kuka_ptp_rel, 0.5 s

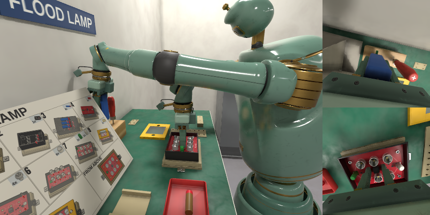R joints 106 -7 -93 94 -124 106 -111, 397 115 830, -1 0 -100, -1 -100 0, 30. L joints 115 4 -89 36 124 -108 67, 721 97 945, 18 -2 -98, -1 -100 2, 42. Torso joints 181. Base. Camera 364 729 1137, 17 -95 -27, -99 -17 -3

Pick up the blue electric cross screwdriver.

R: PTP_REL {A1 3.78, A2 2.16, A3 3.86, A4 2.31, A5 2.68, A6 1.55, A7 -0.11}
R: GRIP(30.1)
L: PTP_REL {A1 1.13, A2 -0.10, A3 0.48, A4 -0.10, A5 1.01, A6 -1.69, A7 0.85}
L: GRIP(31.8)
